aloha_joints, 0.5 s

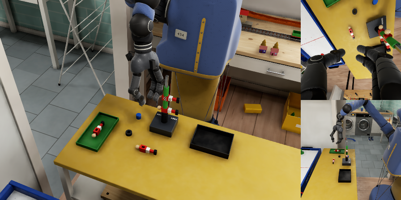R joints 137 23 -115 101 -63 31 18, 771 0 265, 20 17 -97, -89 44 -11, 31, tips 0 -28 177, 15 26 178, -15 26 178. Torso joints 504. Camera 1595 313 1042, -70 -26 -67, -36 93 2
[2.391, 0.394, -2.008, 1.764, -1.097, 0.549, 0.307, 0.20, 0.000, -0.028, 0.177, 0.015, 0.026, 0.178, -0.015, 0.026, 0.178, 0.504]

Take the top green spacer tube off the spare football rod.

[2.478, 0.530, -1.870, 1.958, -1.095, 0.481, 0.694, 0.20, 0.000, -0.027, 0.177, 0.015, 0.026, 0.178, -0.015, 0.025, 0.178, 0.503]
